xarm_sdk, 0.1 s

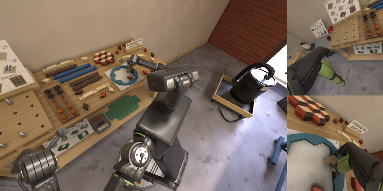R 524 -455 40, 0 -2 -100, 69 -73 1, 18, tips 16 25 124, 15 70 125, 7 45 63, -10 43 56, -22 42 51. L 332 428 284, 1 1 -100, -97 -26 -1, 96, tips 15 12 123, 21 -106 124, 4 -106 125, -13 -107 122, -28 -104 102. Base. Camera 11 356 889, 22 -58 -79, -85 -51 14
right.set_servo_cartesian([523.6, -455.4, 40.3, 179.3, 0.6, 43.4])
right.set_gripper_position(156)
right.move_thumb(15.7, 24.6, 124.3)
right.move_index(15.3, 69.6, 125.1)
right.move_middle(6.6, 44.8, 62.9)
right.move_ring(-10.1, 43.4, 55.7)
right.move_little(-22.0, 41.6, 50.6)
left.set_servo_cartesian([331.8, 427.6, 284.0, -179.6, 0.2, -75.2])
left.set_gripper_position(850)
left.move_thumb(15.1, 12.0, 123.1)
left.move_index(21.1, -105.6, 124.2)
left.move_middle(4.0, -106.2, 125.3)
left.move_ring(-12.6, -106.9, 121.5)
left.move_little(-28.1, -104.4, 102.2)
base.move(0.0, 0.0, 0.0)

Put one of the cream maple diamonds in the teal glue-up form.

right.set_servo_cartesian([523.6, -455.4, 40.4, 179.3, 0.6, 43.4])
right.set_gripper_position(185)
right.move_thumb(14.7, 21.6, 124.3)
right.move_index(15.3, 72.6, 125.1)
right.move_middle(6.6, 44.9, 62.8)
right.move_ring(-10.2, 43.7, 55.6)
right.move_little(-21.7, 41.6, 50.5)
left.set_servo_cartesian([331.9, 427.7, 283.9, -179.5, 0.2, -75.2])
